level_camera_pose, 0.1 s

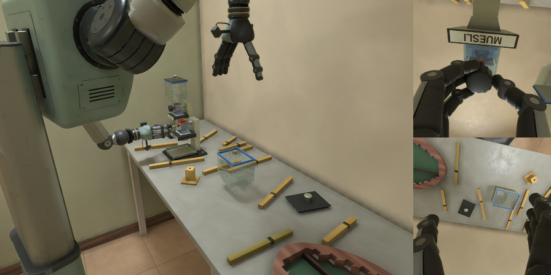R 89 140 852, 0 100 0, -69 0 72, 126, tips 0 -75 145, 23 74 147, 0 74 147, -23 74 147. L -222 493 1370, 89 -2 45, -45 1 89, 33, tips 0 22 144, 23 -13 144, 0 -28 147, -23 -17 146. Base. Camera 1441, -1 38 93, 100 4 0
R522535463500600500431500572126t500500500i500500500m500500500r500500500 L445623592589498545455501589033t500500500i500500500m500500500r500500500 B500500500

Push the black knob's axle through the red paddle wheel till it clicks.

L446623593589498545455501589018t500481493i500503499m500522493r500506498
